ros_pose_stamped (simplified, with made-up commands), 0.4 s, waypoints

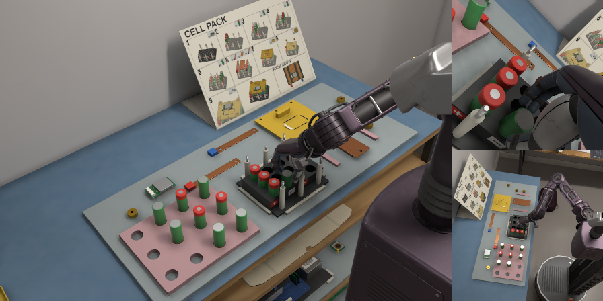R 456 -174 942, 1 3 -100, 100 0 1, 35, tips 12 15 105, 20 63 106, 5 62 105, -8 34 49, -18 34 44. Base. Camera -83 443 1708, 59 -48 -65, -66 -75 -4
pose: {position: {x: 0.4559, y: -0.1736, z: 0.9417}, orientation: {x: -0.706, y: -0.709, z: -0.012, w: 0.007}}
gripper: {position: 0.0353}
thumb: {thumb_x: 0.0117, thumb_y: 0.0147, thumb_z: 0.1048}
index: {index_x: 0.0200, index_y: 0.0635, index_z: 0.1058}
middle: {middle_x: 0.0049, middle_y: 0.0618, middle_z: 0.1054}
ring: {ring_x: -0.0084, ring_y: 0.0343, ring_z: 0.0485}
little: {little_x: -0.0180, little_y: 0.0339, little_z: 0.0438}
base: {forward: 0.0000, left: 0.0000, turn_left: 0.000}

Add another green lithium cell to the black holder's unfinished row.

pose: {position: {x: 0.4574, y: -0.1702, z: 0.9558}, orientation: {x: -0.702, y: -0.712, z: -0.013, w: 0.005}}
gripper: {position: 0.0333}
thumb: {thumb_x: 0.0124, thumb_y: 0.0161, thumb_z: 0.1047}
index: {index_x: 0.0199, index_y: 0.0630, index_z: 0.1053}
middle: {middle_x: 0.0049, middle_y: 0.0627, middle_z: 0.1054}
ring: {ring_x: -0.0084, ring_y: 0.0352, ring_z: 0.0540}
little: {little_x: -0.0181, little_y: 0.0331, little_z: 0.0483}
base: {forward: -0.0001, left: 0.0000, turn_left: 0.000}
